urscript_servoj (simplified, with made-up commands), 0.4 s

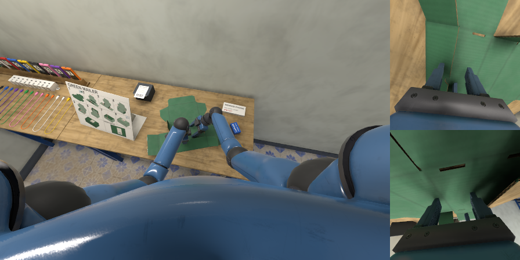R joints -7 18 58 39 -79 -98, 505 -24 21, -7 62 -78, -99 -11 0, 70. L joints -28 6 88 -3 -89 -56, 444 35 45, 10 1 -99, 99 11 10, 51. Torso joints 774. Base. Camera 84 -6 880, 44 -4 -90, -8 -100 0
right: servoj([-0.1208, 0.3175, 1.0100, 0.6867, -1.3770, -1.7152])
right: rq_move(66)
left: servoj([-0.4841, 0.0976, 1.5378, -0.0525, -1.5552, -0.9817])
left: rq_move(116)
set_torso([0.774])
set_base([0.000, 0.000, 0.0000])

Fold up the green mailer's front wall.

right: servoj([-0.1294, 0.3185, 0.9754, 0.6871, -1.3446, -1.7271])
right: rq_move(65)
left: servoj([-0.5036, 0.0640, 1.6111, -0.0675, -1.5798, -0.9620])
left: rq_move(120)
set_torso([0.773])
set_base([0.000, 0.000, 0.0003])
